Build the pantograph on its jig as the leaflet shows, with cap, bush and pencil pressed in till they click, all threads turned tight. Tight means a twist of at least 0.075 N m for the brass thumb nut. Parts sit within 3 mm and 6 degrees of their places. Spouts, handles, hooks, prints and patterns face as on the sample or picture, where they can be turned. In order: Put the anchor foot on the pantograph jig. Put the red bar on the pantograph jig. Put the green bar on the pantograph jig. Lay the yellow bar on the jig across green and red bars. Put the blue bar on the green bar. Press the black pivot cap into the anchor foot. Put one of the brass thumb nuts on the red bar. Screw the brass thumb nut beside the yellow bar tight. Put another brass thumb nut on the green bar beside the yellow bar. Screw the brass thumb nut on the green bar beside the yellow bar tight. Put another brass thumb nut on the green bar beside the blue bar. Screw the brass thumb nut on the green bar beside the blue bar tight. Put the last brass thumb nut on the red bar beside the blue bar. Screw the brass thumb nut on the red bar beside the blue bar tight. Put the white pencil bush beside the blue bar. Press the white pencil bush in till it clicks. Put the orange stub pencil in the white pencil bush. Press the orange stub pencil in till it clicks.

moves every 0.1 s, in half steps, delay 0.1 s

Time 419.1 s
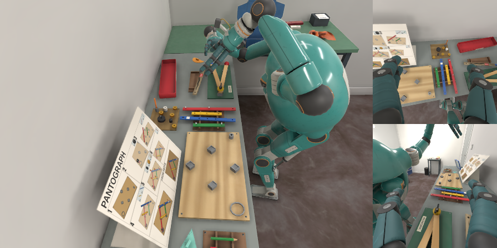C543 R534644550514508401401495486126t500425646i512574647m488574647e585685616 L514598441436573522525494597126t500575645i512426647m488426647e584603381

hold
R500494500 L501494498e507492500
R502478501e501478498 L504478498e517474499
R503460499501500503500e504456498 L506460499501500503500e522456500
R503446499e504442498 L506446499e518446498
R503438499e502438497 L506440499e510442499
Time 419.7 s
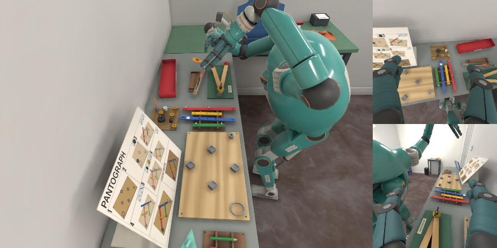C543 R534636550514508401401493486126t500425646i512574647m488574647e585677615 L515590440434572522525494597126t500575645i512426647m488426647e587595381

R501446498502500501500e504442493 L503448499502500501500e508446498
R500456500e508446491 L502458501e511450495
R500460500e512448489 L502460501e508452496
R500462500e513448487 L500462500e503452495
R498470499498500499500e515450484 L494468501e499456494
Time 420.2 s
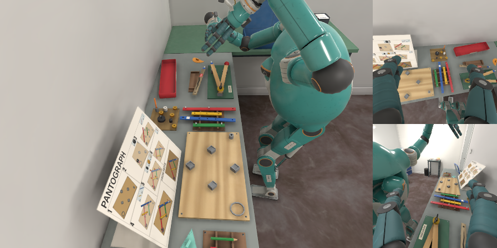C543 R535622550514509401401493485126t500425646i512574647m488574647e587662613 L516577440434572522525493597126t500575645i512426647m488426647e589581380

R496486499e520456480 L491484503499500497500e497460493
R494506501499500497500e514480483 L488502504498500496500e495476497
R496510502501500496500 L492508502e496494499
L494508501499500497500e494504501
R500492500 Le503500499
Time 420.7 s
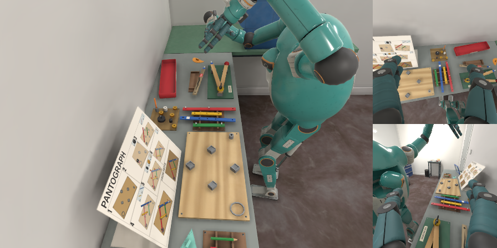C543 R534622550514508401401496485126t500425646i512574647m488574647e590657610 L514576441436574521525494597126t500575645i512426647m488426647e587576379

hold
L503498499
B500502501
B500505502
B501508504
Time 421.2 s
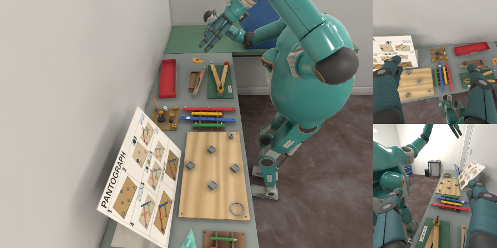C543 R534622549514508401401495485126t500425646i512574647m488574647e589656609 L514576440436574521525494597126t500575645i512426647m488426647e588576378

B501512506
B501516508
B501519510
B501522511
B501525512
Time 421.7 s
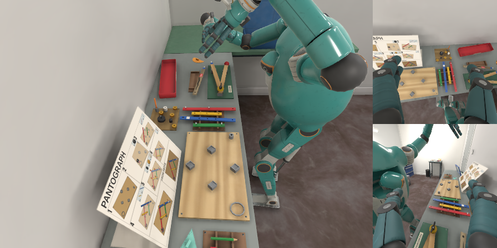C543 R529622537518508402402495482126t500425646i512574647m488574647e583656599 L513576428435574519522494597126t500575645i512426647m488426647e589576368

B501527513
B501530515
B502532517
B502534517
B502536518
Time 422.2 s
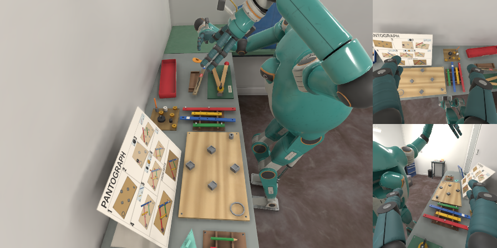C543 R522622516523508403403495476126t500425646i512574647m488574647e572656580 L512576405434574515516494599126t500575645i512426647m488426647e591576351

B501537518
B501538519
B502539519
B502539520
B502539520
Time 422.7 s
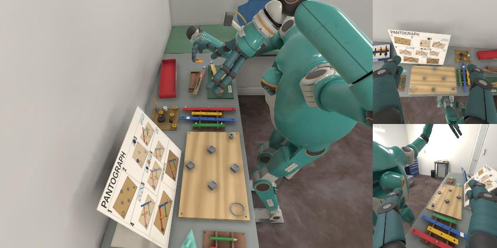C543 R515622488530508405405495469126t500425646i512574647m488574647e560656556 L513576377433574511509494599126t500575645i512426647m488426647e596576328

B502539520
B502538519
B501538519
B501536518
B502534517
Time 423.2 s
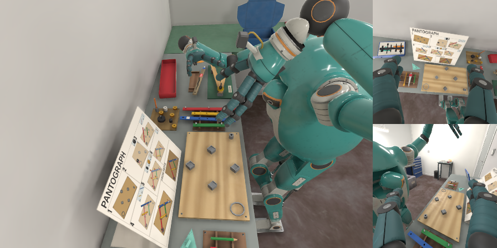C543 R510622460537508407407495463126t500425646i512574647m488574647e550656532 L516576349433574506502494600126t500575645i512426647m488426647e602576307

B502532516
B501531515
B501528514
B501526513
B501523512
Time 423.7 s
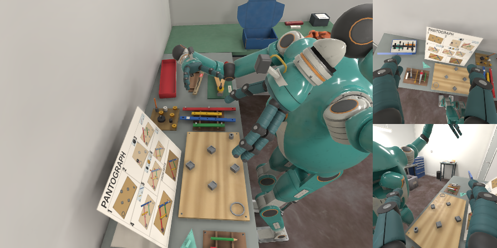C543 R508622438542508410410495458126t500425646i512574647m488574647e544656512 L520576328432574502496494600126t500575645i512426647m488426647e608576290

B501520510
B501516508
B501513506
B501509505
B501506503
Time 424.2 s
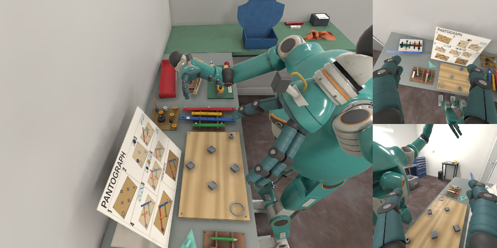C543 R507622427545508411411495455126t500425646i512574647m488574647e541656501 L522576317432574500493494600126t500575645i512426647m488426647e611576282

hold
hold
hold
hold
hold
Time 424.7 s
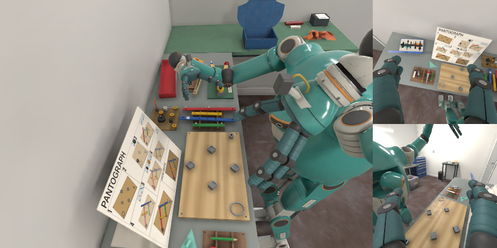C543 R506622426545508411411495455126t500425646i512574647m488574647e540656501 L522576317432574500493494600126t500575645i512426647m488426647e612576281

hold
hold
hold
R495504504503500502500t500507500i500493500m500493500
R489510510508498503500t500512500i500488500m500488500
R473522523519494510500t500511500i500489500m500489500
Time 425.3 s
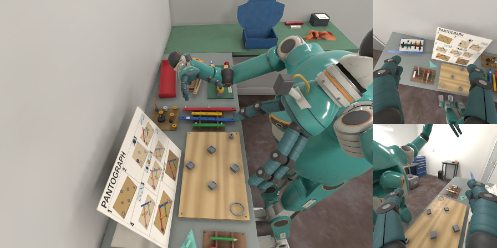C543 R505623427545511411411495454117t500432646i512566647m488566647e540655501 L522576316432574500493494600126t500575645i512426647m488426647e611576281

R454536537531492518500t500509499i500490499m500490499
R442546548541490522500t500507500i500490500m500490500e461410522
R433556554547488526500t500506500i500489500m500489500e462388528
R430558559550488530500t500506500i500488500m500488500e466384516
R430558559548490532500t500507500i500489500m500489500e471394500
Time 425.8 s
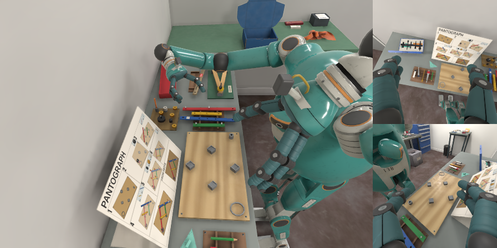C543 R490637441547551428417497444088t500444646i512550647m488550647e530631505 L522576316432574500493494600126t500575645i512426647m488426647e612576281

R431560558547490534500t500507500i500489500m500489500e476406489
R431562558547488534500t500508500i500488500m500488500e479420477
R430562559546488535500t500508500i500490500m500490500e483442472
R430562559545488537500t500509500i500495500m500495500
R434562557544488539500t500509500i500497500m500497500
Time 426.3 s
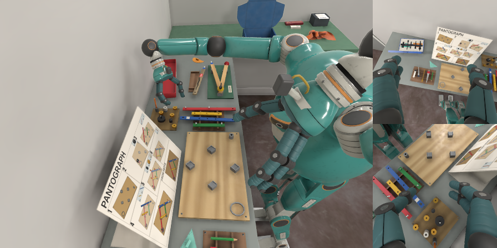C543 R471653459531588463425498434062t500456646i512535647m488535647e525613499 L522576316432574500493494600126t500575645i512426647m488426647e611576281

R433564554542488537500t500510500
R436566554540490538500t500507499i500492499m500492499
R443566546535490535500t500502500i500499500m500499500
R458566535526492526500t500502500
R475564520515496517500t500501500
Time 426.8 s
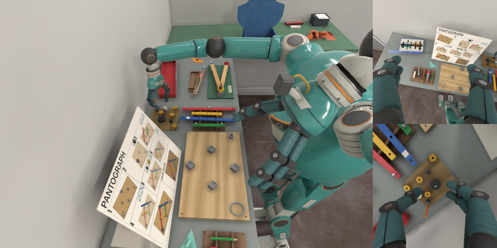C543 R455670474504600497432500427049t500465646i512532647m488532647e524615497 L522576316432574500493494600126t500575645i512426647m488426647e611576281

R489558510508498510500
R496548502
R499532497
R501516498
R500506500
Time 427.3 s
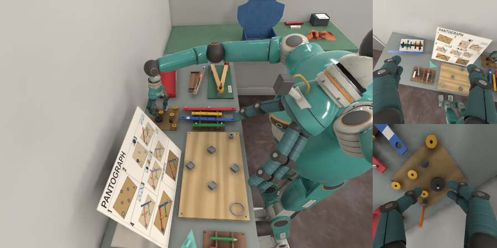C543 R453681475500600500433500426049t500466645i512533647m488533647e525620497 L522576316432574500493494600126t500575645i512426647m488426647e612576281

hold
hold
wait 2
R491504499500510500500
R483508501500518500500
R478512500498520499500
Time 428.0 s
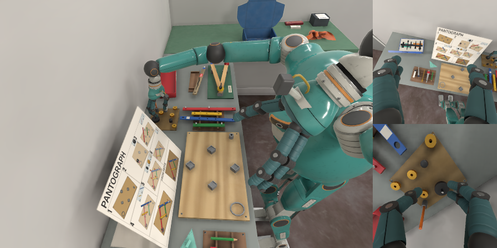C543 R452682476500600500429500429049t500466645i512533647m488533647e524620494 L522576317432574500493494600126t500575645i512426647m488426647e612576281

R480516501498520499500
R482520502500520500500
R482520502502518501500
R487520501502514501500e490496410
R496526499500510500500e496502440
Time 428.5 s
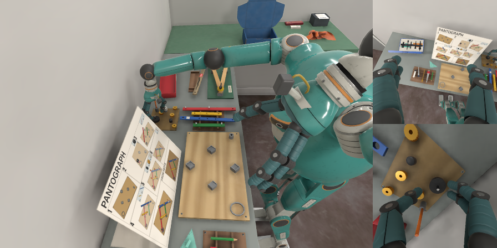C543 R447686476500600500418500443049t500466645i512533647m488533647e521621478 L522576317432574500493494600126t500575645i512426647m488426647e611576281

R503520499e500506486
R501512506e499508504
Re499500502
hold
hold
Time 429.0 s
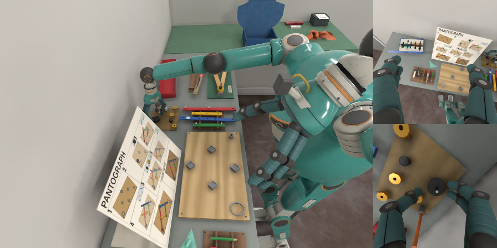C543 R447689477500600500416500445049t500466645i512533647m488533647e521621476 L522576317432574500493494600126t500575645i512426647m488426647e611576281

hold
hold
R500496500e500502526 L500502500
Re500506550 L497508501
R502498501e497510560 L496516499499500497500e507502507
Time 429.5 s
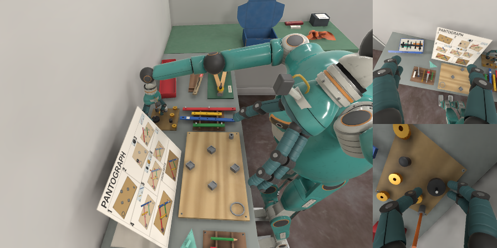C543 R447689476500600500416500445049t500466645i512533647m488533647e521622481 L522576316432573500493494600126t500575645i512426647m488426647e612576281

R499496502500500500500e495512559 L496520499e511504509
Re493514555 L497522501e512510510
Re491516549 L500522500e511518509
Re493518543 L501524498e509522508
Re492518538 L503524499e509526508
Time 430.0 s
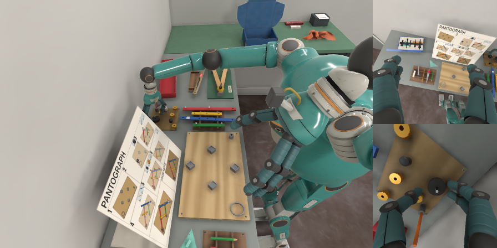C543 R447689476500600500416500445049t500466645i512533647m488533647e519627494 L521583316433574500493494600126t500575645i512426647m488426647e614579284

R500496500e492518531 L503524499e506528509
Re494520524 L503524499e503528507
Re494518520 L503520499e502526504
Re494516513 L502518501e501526503
R500502500e496514509 L503514499e501522503
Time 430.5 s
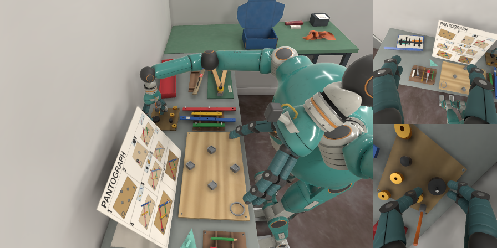C543 R447689476500600500416499446049t500466645i512533647m488533647e518632501 L521589316433574500493494600126t500575645i512426647m488426647e615586286

Re496510507 L503510499499500502500e502518501
L502506501e502512501
L502502501
hold
hold
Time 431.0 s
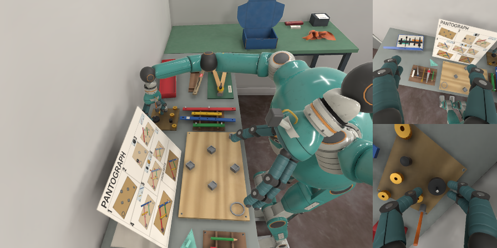C543 R447689476500600499416499446049t500466645i512533647m488533647e517633502 L522591316432574500493494600126t500575645i512426647m488426647e616589286

hold
R497504501503500499500
R496506499
R496514499
R497522501
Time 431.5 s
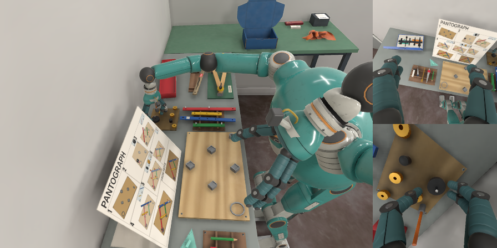C543 R446690476500600501416500446049t500466645i512533647m488533647e517634501 L522591316432574500493494600126t500575645i512426647m488426647e616589286

R498522499
R498516499
R500508500
hold
Rt500504500i500495500m500495500
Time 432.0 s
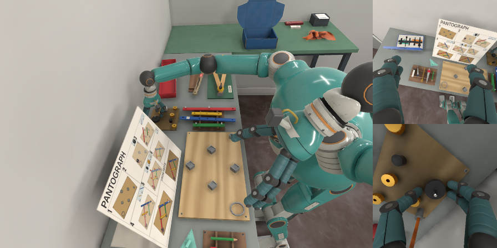C543 R446694476500600501416500446049t500466645i512533647m488533647e517635500 L522591316432574500493494600126t500575645i512426647m488426647e616589286

Rt500505500
Rt500505500i500495500m500495500
Rt500505500i500494500m500494500
Rt500505500i500494500m500494500
Rt500505500i500499500m500494500
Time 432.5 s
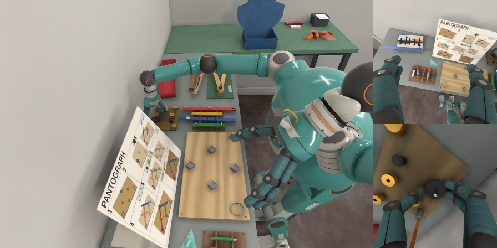C543 R446694476500600501416500446036t500472646i512526647m488525647e517635500 L522591316432574500493494600126t500575645i512426647m488426647e616589286

Rt500503499i500497499m500497499
Rt500511496i500491497m500492497
Rt500517494i500486496m500487496
Rt500514496i500489497m500490497
Rm500490497
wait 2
R500492500
R503480499
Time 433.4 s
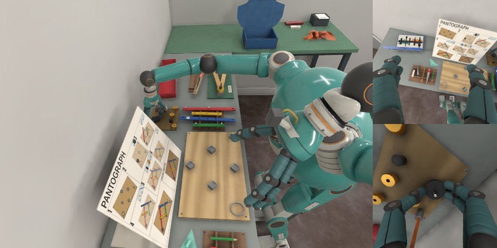C543 R446694476500600501416500446033t500474645i512525646m488524647e517635500 L522591316432574500493494600126t500575645i512426647m488426647e616589286

R509456497
R523438491
R546438473t500515495i500488496m500488496
R568454454501500498500t500517494i500486496m500487496
R580476433t500519493i500485495m500485495e515492529
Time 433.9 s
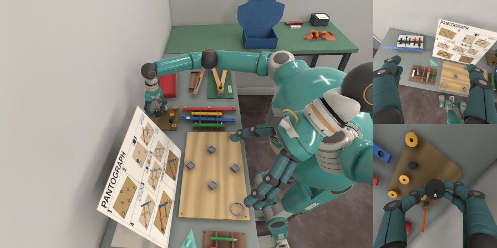C543 R453681472499600501416500446033t500474645i512524646m488524646e520630507 L522591316432574500493494600126t500575645i512426647m488426647e616589286

R585490415i500485496e507498512
R583498403e499504494
R578502400e490508479
R573502400e485510468
R571500399e481508456
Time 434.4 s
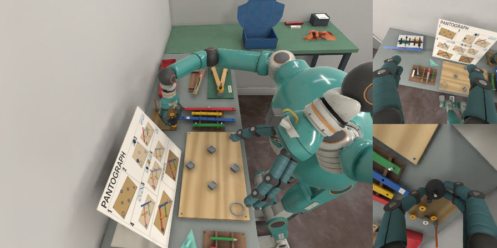C543 R474680448500600501416500446033t500474645i512524646m488524646e519631505 L522591316432574500493494600126t500575645i512426647m488426647e616589286

R570498397
R568500396
R566500395
R565500394
R563500393
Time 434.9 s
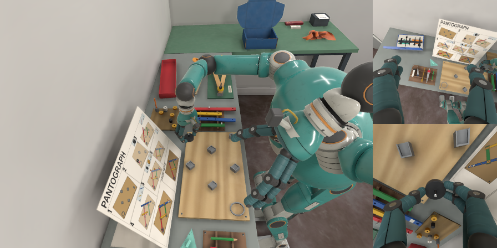C543 R493679419500600501416500446033t500474645i512524646m488524646e513633487 L522591316432574500493494600126t500575645i512426647m488426647e616589286

R563500393
R563500393
R563500393e501494400
R561498392e508490397
R561500392499500497500e515492393
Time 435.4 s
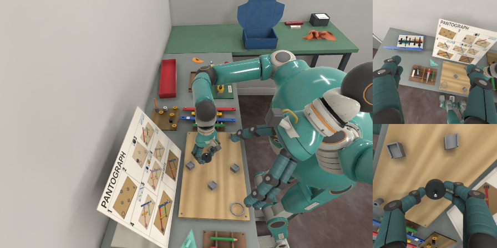C543 R509680390500600501416500446033t500474645i512524646m488524646e512633460 L522591316432574499493494600126t500575645i512426647m488426647e616589286

R561500392
R560500391
R559504393
R557508399
R545516420
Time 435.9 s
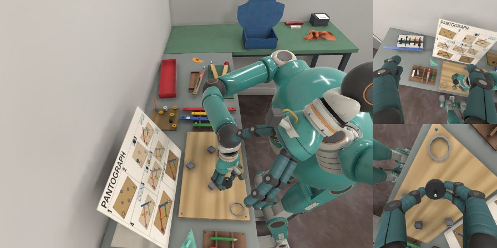C543 R525681361501600501416501446033t500474645i512524646m488524646e522631432 L522591316432574499493494600126t500575645i512426647m488426647e616589286

R532522440
R516520468
R506512487
hold
hold
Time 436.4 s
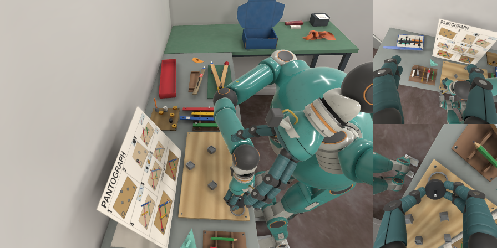C543 R531685349500600501416501446033t500474645i512524646m488524646e527633423 L522591316432574500493494600126t500575645i512426647m488426647e616589286

hold
R500500500
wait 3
R500500500503500502500
R499502497507500504500
R497510493511500509500
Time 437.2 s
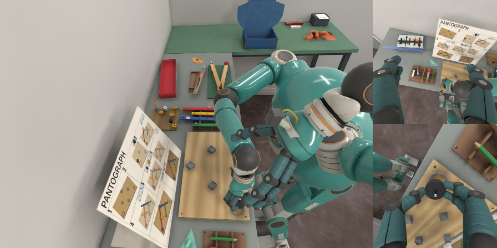C543 R531685349499600503416500446033t500474645i512524646m488524646e528632422 L522591316432574500493494600126t500575645i512426647m488426647e616589286

R497520491514500512500
R498524492512498510500
R501524496507498507500
R500518500
R498512499
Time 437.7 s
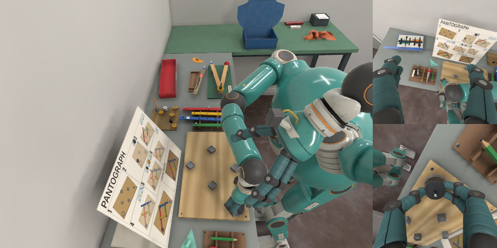C543 R530691348491599511416499445033t500474645i512524646m488524646e533633416 L522591316432574500493494600126t500575645i512426647m488426647e616589286

R501508498
R502504497
R502500497497500498500
R501502498493500496500
R500502500490500493500
